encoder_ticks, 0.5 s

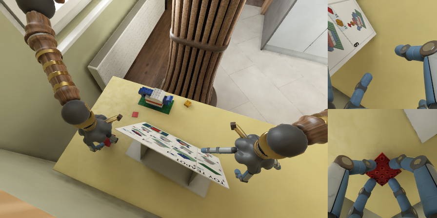R joints 47 73 -109 92 71 -72 51, 681 -251 759, 0 0 -100, 100 -1 0, 44, tips 0 -31 179, 33 -1 179, 0 33 180, -34 0 179. L joints 67 76 -109 112 69 -78 58, 579 340 827, 0 0 -100, -99 -13 0, 76, tips 0 48 179, 145 0 159, 0 -48 178, -146 0 158. Torso joints 353. Base. Camera 785 94 1493, -43 -16 -89, -35 94 0
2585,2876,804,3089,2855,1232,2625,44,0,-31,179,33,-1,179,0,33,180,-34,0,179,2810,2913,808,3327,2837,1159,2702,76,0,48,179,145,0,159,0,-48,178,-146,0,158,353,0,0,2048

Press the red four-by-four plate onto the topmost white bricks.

2648,2955,842,3237,2907,1169,2675,29,0,-26,177,24,0,175,0,24,176,-25,0,175,2810,2912,808,3326,2836,1159,2702,76,0,48,178,146,0,157,0,-48,178,-145,0,158,354,0,0,2048
